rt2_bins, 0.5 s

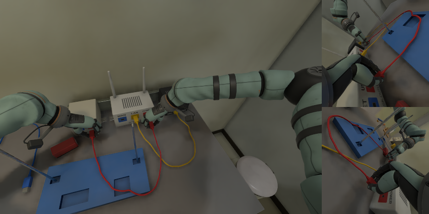R 511 -112 812, 17 3 -99, -4 100 2, 12, tips 12 28 104, 18 52 105, 3 52 105. L 521 107 811, 7 -1 -100, -8 100 -2, 12, tips 13 -26 105, 18 -50 105, 4 -51 105. Base. Camera 217 -26 1250, 63 -25 -73, -29 -96 8

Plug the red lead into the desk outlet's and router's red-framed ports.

0 152 131 128 131 131 135 255 128 128 128 128 128 128 128 128 128 137 129 129 130 128 123 255 128 128 128 128 128 128 128 128 128 128 128 128
